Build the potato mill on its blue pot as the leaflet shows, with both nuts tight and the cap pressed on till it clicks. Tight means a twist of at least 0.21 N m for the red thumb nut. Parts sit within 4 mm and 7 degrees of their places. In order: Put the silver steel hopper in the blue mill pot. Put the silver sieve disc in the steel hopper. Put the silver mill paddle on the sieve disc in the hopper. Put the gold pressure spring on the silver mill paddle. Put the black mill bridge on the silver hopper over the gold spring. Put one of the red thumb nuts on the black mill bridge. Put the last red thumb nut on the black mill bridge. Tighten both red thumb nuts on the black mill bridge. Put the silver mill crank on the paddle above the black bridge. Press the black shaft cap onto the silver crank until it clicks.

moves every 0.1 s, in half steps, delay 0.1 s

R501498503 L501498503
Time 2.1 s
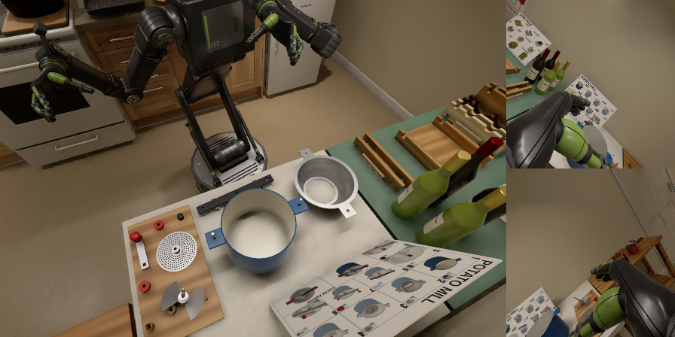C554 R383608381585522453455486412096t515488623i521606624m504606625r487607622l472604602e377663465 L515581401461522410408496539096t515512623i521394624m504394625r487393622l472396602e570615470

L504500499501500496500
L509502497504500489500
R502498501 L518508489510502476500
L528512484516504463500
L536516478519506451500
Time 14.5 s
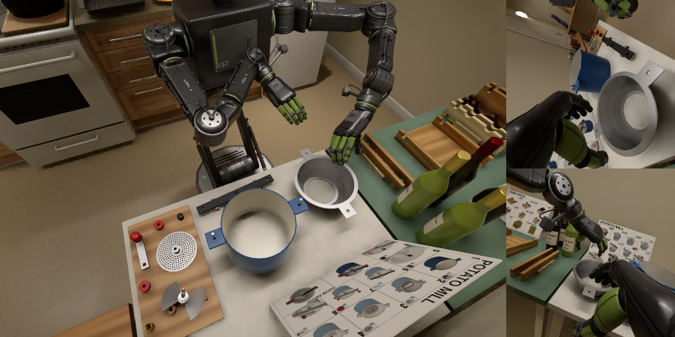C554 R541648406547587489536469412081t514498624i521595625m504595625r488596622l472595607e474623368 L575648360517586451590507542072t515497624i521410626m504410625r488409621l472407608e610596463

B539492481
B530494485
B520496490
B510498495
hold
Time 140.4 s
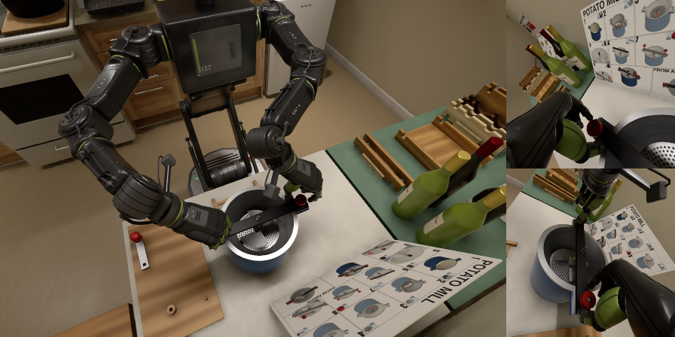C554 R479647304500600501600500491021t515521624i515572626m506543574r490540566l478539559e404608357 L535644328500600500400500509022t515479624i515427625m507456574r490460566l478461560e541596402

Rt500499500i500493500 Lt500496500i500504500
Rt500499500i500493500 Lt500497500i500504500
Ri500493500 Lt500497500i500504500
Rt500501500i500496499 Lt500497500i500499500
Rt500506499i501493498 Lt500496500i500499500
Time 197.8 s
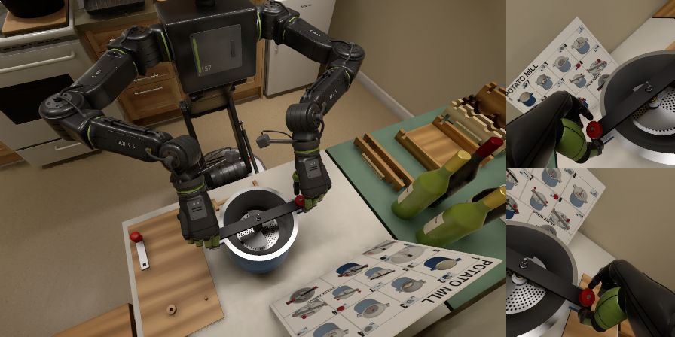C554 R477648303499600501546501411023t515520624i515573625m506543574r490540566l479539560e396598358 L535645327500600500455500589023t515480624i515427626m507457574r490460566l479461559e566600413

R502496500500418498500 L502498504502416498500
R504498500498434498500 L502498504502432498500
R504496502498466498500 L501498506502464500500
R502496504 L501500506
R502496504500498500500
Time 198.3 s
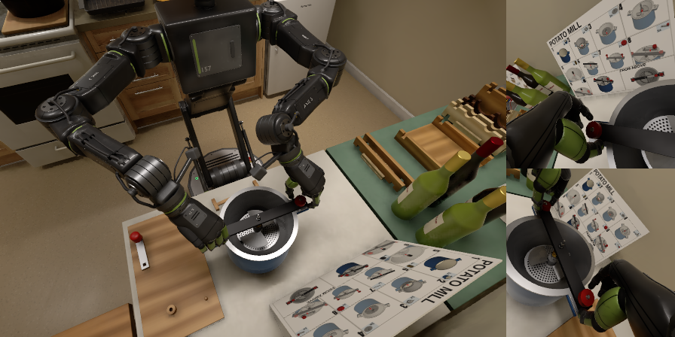C554 R478648302500600500585500448023t515520624i515573625m506543574r490540566l479539560e396601358 L535645327500600500415500552023t515480624i515427626m507457574r490460566l479461559e555600407

Rt500505500i500496500 L500498504500500500500t500495500i500505500
hold
Ri500496500 Lt500495500i500506500
Rt500504500i500496500 Lt500496500i500506500
Rt500504500i500496500 L502498504t500496500i500501500
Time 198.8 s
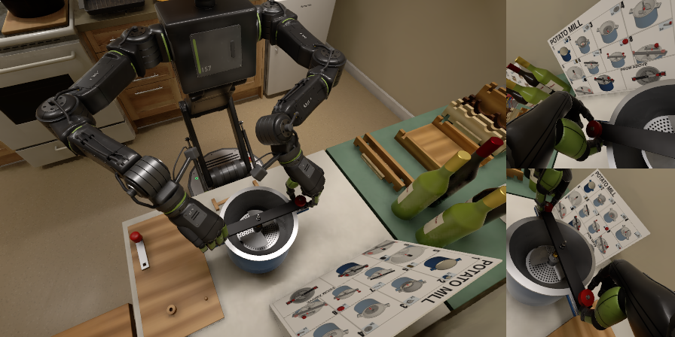C554 R478648302501600500586500448016t515525624i515568625m506543574r490540566l479539560e396601358 L535645327500600500414500552015t515474624i515432626m507457574r490460566l479461559e555600407

R502498504t500499500i500496500 Lt500498500i500504499
Rt500502500i500498500 Lt500491498i501512497m500500498r500500498l500500499
Rt501510498i501491498m500500498r500500498l500501498 Lt501483495i503520494m500500497r500500497l500500497
Rt502517495i502485495m500500497r500500497l501500497 Lt501479493i503523492m500500497
Rt503520494i503482494m500500497r500500497l501500497 Lt501478493i504523492m500500497r500500497l501499497
Rt502519494m500500497r500500497l501501497 Lt501479493m500500497r500500497
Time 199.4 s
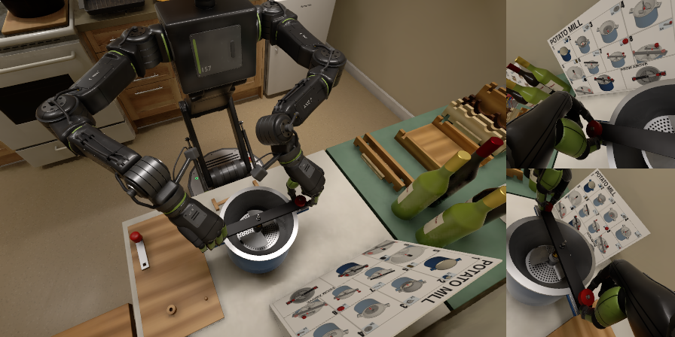C554 R477648302500600500586500448012t515527624i515565625m506544571r490540563l479539557e396601358 L535645328500600500414500552012t516472624i515434625m507457570r490460562l479461556e555600407

Rt502521494i503480494m500500497r500500497l501500497 Lm500500497l501499498
Ri503480493m500500497r500500497l500500498 Lm500500497r500500497l500500498
Rm500500497r500500497l500500498
Rm500500497r500501497l500500498 Lm500500497r500499497l500500498
hold
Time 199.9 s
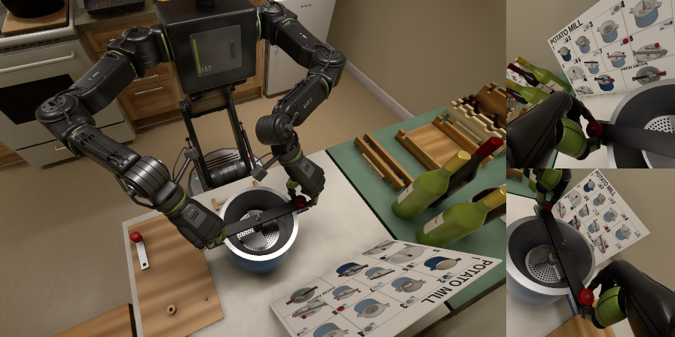C554 R477648302500600500586500448012t515528624i515565625m506544566r490540559l479540554e396601358 L535645328500600500414500552012t516472624i517434626m507457566r490459558l479460553e555600407

R504496504500502500500i503480493m500500497r500501498l500501498 L500498502500502500500
R502496504500512500500 L500498502500512500500m500499498r499499499l500499499
R502498504500524500500 L502498502500524500500
R502498504500530500500t504521493m500501499r499501499l500501499e498486498 L502498502500530500500e527496513
R502496504500532500500 L502498502500532500500m500499499r500499499l500499499
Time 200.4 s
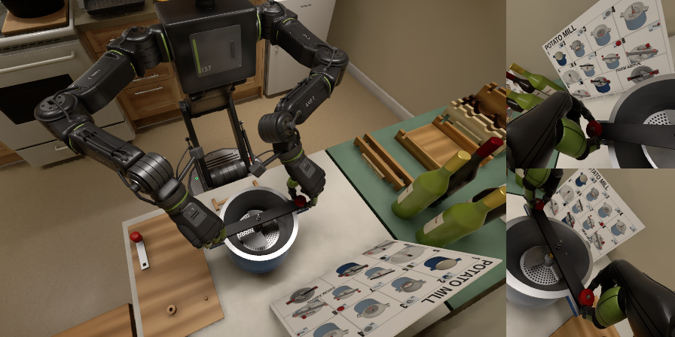C554 R477648302500600500575500434011t511528624i515565625m507544563r490542556l478541551e395600358 L535645328501600500424500566012t516472624i517434626m507455563r490458557l478459551e559599409

R500496502500532500500 L502498502500532502500
R500496502500532500500 L500496502498532502500
R500496502500532500500t509521494r500501499 L500496502498532500500
R500496502500532500500 L500498502500532500500
R500496502500532500500 L500498502500532502500
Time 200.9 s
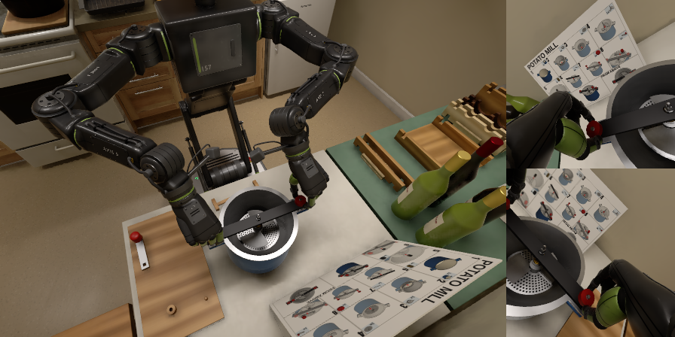C554 R477648302501600500555500417011t510528624i515564625m507545563r490542556l478541551e396598358 L536645327501600500445500583013t516473624i516435626m507455562r490457556l478458551e565600413

R502498502500532500500 L500496502500532502500
R502498504500532502500 L500496502500532500500
R502496504500532502500t511521494e521492494 L500498502498530500500
R502498504500524500500 L500496502498524502500
R502498504500516500500t513521493i503483494 L500496502500516502500e507496505
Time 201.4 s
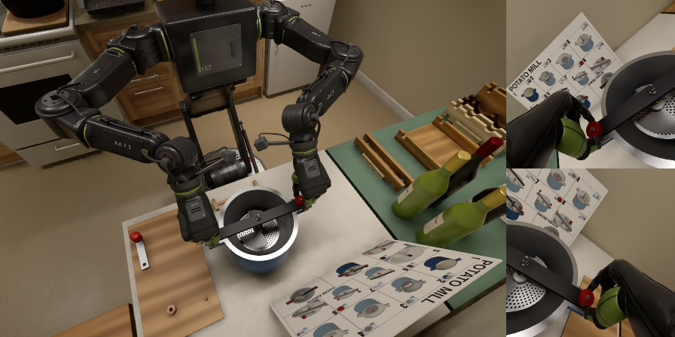C554 R477648302500600500531500405011t509528624i516564625m507545563r490543556l478541551e399597357 L535645327500600500469500595013t518473624i516435626m507455562r490457556l478458551e570601416

R502496504500512500500e512494497 L500498502500512500500
R502496504500512500500 L502496504500510500500
R502498504500512500500 L502496502500510500500
R504496504500512500500t514521494i501482494 L502498502500510500500
R504496504500510500500 L502496504500510500500
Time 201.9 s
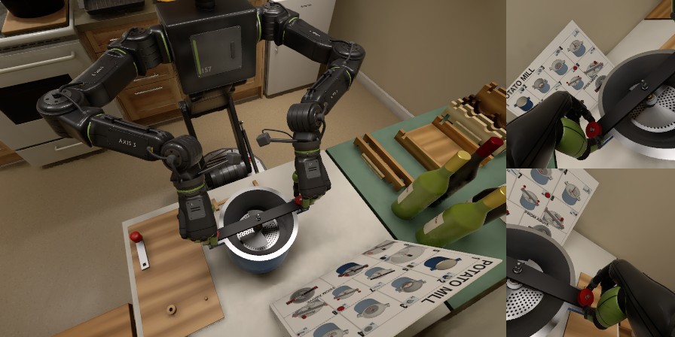C554 R477648302501600500521500402011t510528623i517564625m507545563r490543556l478541551e401596357 L535645327500600500479500598012t519473624i517436625m507455562r490457556l478458551e571601417

R502498502500510500500t516521494 L502496502500512500500
R502498502500512500500 L502498502500512500500t496479493
R504498504500512500500 L502498502498510502500
R504498504500512500500 L502498502498510502500
R504498502500512500500 L502496502500512500500
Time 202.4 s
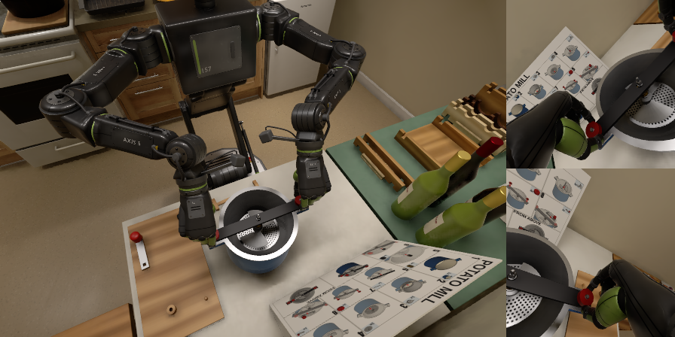C554 R477648303501600500512499401012t511528624i516564625m507545563r490543556l478541551e402596357 L535645327500600499488501599012t519473624i516436625m507455562r490457556l478458551e572602418

R504498502502520500500 L502496502500520500500
R502498502502526500500 L502498502500526500500
R502498504500524502500t513523492i501483494 L504498502500524500500
R502498504500518502500 L504496502500516500500
R500498502500514500500 L504496502500512500500t493479493
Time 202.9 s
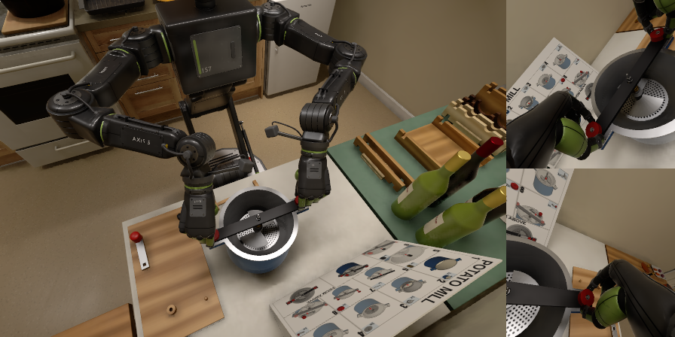C554 R477648303500600500494500400012t513528624i515564625m507545563r490543556l478541551e407595356 L535645327500600500506500600012t521473624i516436625m507455562r490457556l478458551e574603419

R500498502500512500500 L502498502500512500500
R500498502500500500500 L500498502500500500500
hold
hold
hold
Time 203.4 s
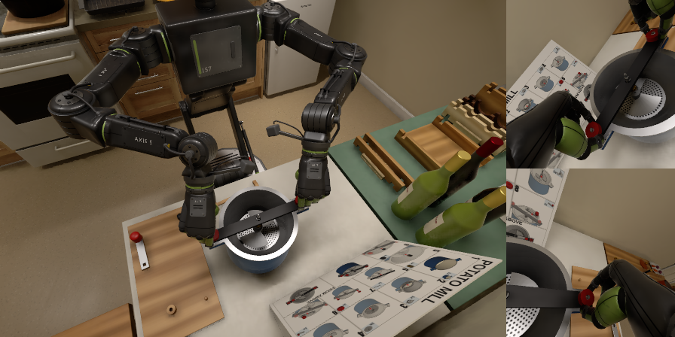C554 R477648303501600500493500400012t514527624i515564625m507545563r490543556l478541551e407596356 L535645327500600500507500600012t520473624i516436625m507455562r490457556l478458551e573603419

Lt492479493
hold
L502498502500508500500
L504498502500518500500
L506498503500524500500
L506498501498526500500t491479493
L506498501498528500500
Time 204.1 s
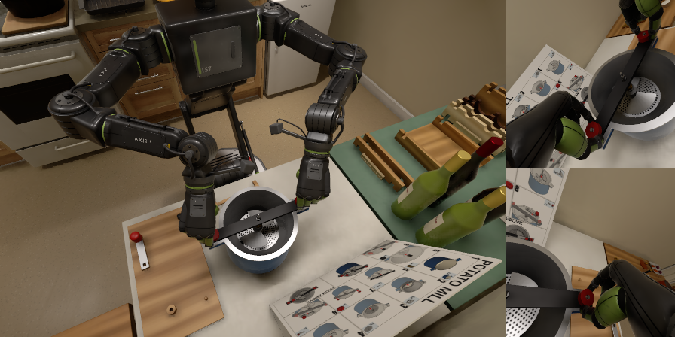C554 R477648303501600500493500400012t514527624i515564625m507545563r490543556l478541551e407596356 L535645327500600500520500598013t520473624i516436625m507455562r490457556l478458551e574604420

L504498500500528500500
L502498502500526500500
L502498502500526500500
L502498502500528500500
L502498502500528500500
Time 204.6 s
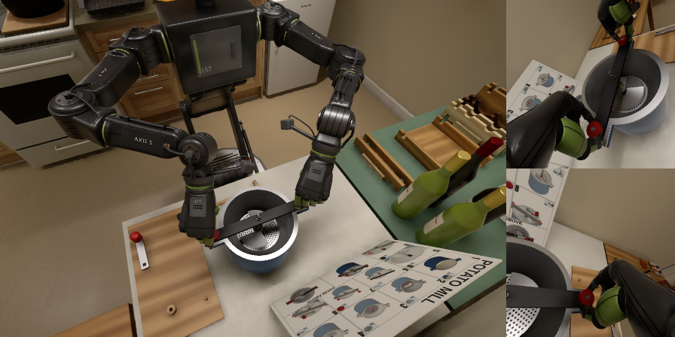C554 R477648303500600500493500400012t514527624i515564625m507545563r490543556l478541551e407596356 L535645327500600500543500590012t518473624i516436625m507455562r490457556l478458551e573606419

L500498502500528500500
L500498502500528500500t491479493
L500498502500528502500
L500498502500526502500
L500498504500522500500
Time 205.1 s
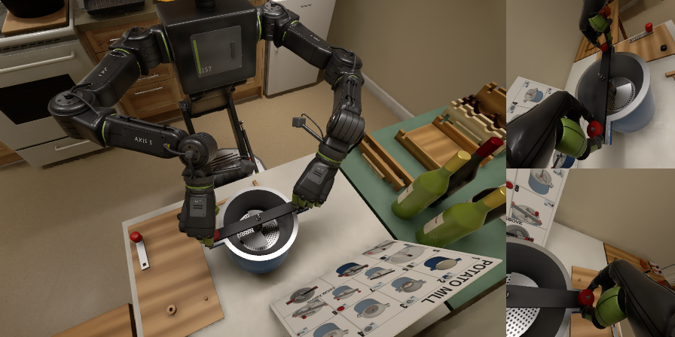C554 R477648303500600500493500400012t514527624i515564625m507545563r490543556l478541551e407596356 L535645327500600500563500578012t518473624i516436625m507455562r490457556l478458551e570608417

L500498504500518500500
L500498504500514500500
L500498504500510500500t489479492
L500498504500510500500
L500498504500510500500
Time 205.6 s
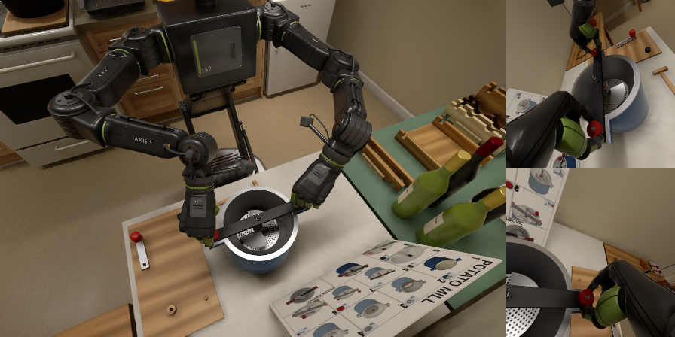C554 R477648303500600500493500400012t514527624i515564625m507545563r490543556l478541551e407596356 L535645327500600500572500570012t518473624i516436625m507455562r490457556l478458551e568608415

L500498502500512500500
R500498502500500500500 L500498502500500500500
hold
hold
hold
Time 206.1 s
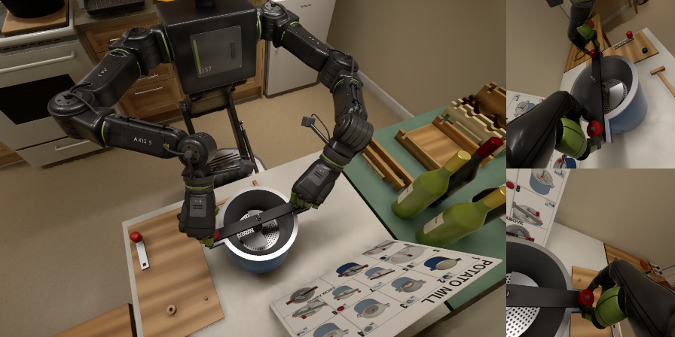C554 R477648303500600500494500400012t514527624i515564625m507545563r490543556l478541551e407596356 L535645327500600500573500569013t518473624i516436625m507455562r490457556l478458551e568608415

hold
Rt512522493i502484495 Lt493480494
Rt506510498i501492498 Lt495490497i502510497
Rt500499500i500501500 Lt500501500i500499500
Rt500498500i500502500 Lt499502500i500498500
Rt501496500i500504500 L500498504t499504500i500496500
Rt502490500i500510500m500499503r500499502l500499501 Lt498510500i500489500m500501503r500501502l500501502
Ri500510500m500499507r500499504l500499503 Lt497510500m500502507r500501504l500501503
Rt501495500i500506500m500498507r500498507l501497504 Lt498505500i500494500m500502508r500503505l501502506
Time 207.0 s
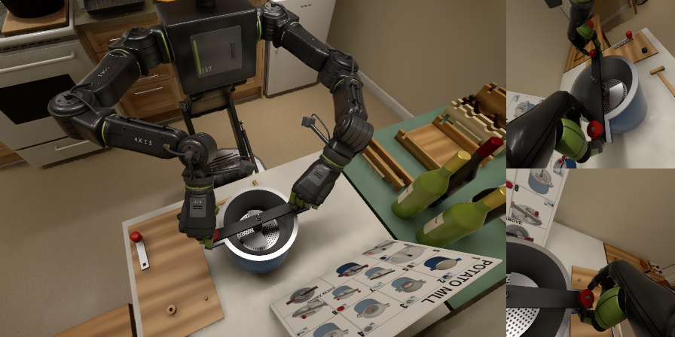C554 R477648303500600500493500400026t515518624i515574625m507544566r490542558l478541552e407596356 L535645327500600500573500568027t517483624i515425626m507456566r490458558l478459552e568608415

Rm500500506l501499505 Lt498500500m500501507r500501506l500501504
Rt500501500m500500504r500500503 Lm499500505l500500503
Rm500501503r500500502l500500502 Lr500499503l500500502
Rr500500502l500500502 Lr500500502
Rm500500501r500500502 Lr500500502
Rr500500502l501500502 Ll501500501
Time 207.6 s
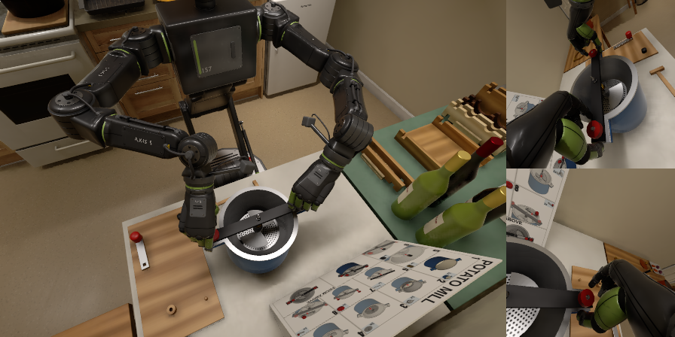C554 R477648303500600500493500400027t515517624i515576625m507543574r490540565l479539559e407596356 L535645327500600500573500568028t515483624i516424626m506457574r490459566l478460558e568608415

Lr500500501
hold
Ll500501501
R500494504 L500496504
R500486504 L500488504
R500476504 L504476504498500500500
R493464505496500500500 L511460505492496499500
R483458508490502497500t500498500i500502500 L523448509484492498500
